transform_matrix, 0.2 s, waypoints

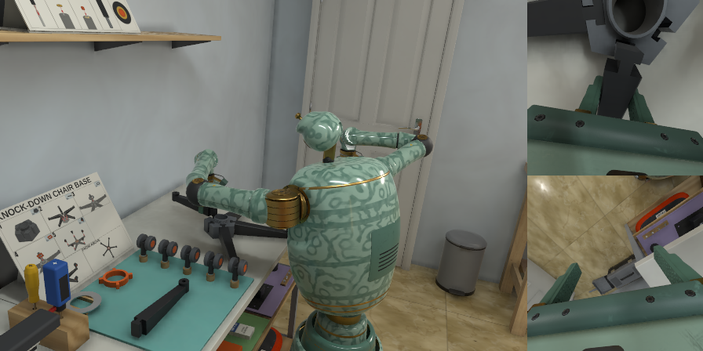R 328 -428 161, 0 -1 -100, 0 100 -1, 110. L 632 107 70, -1 0 -100, -8 100 0, 36. Base. Camera -636 1159 791, 64 -70 -32, -72 -69 7
right matrix: -1.000 -0.001 0.002 0.328 -0.001 1.000 -0.007 -0.428 -0.002 -0.007 -1.000 0.161; gripper: 0.110
left matrix: -0.997 -0.083 -0.009 0.632 -0.083 0.997 0.001 0.107 0.009 0.002 -1.000 0.070; gripper: 0.036
base: 0.000 0.000 0.000

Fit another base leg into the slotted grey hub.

right matrix: -1.000 0.001 0.002 0.327 0.001 1.000 0.000 -0.429 -0.002 0.000 -1.000 0.162
left matrix: -0.997 -0.083 -0.003 0.632 -0.083 0.997 -0.004 0.107 0.003 -0.004 -1.000 0.060; gripper: 0.026
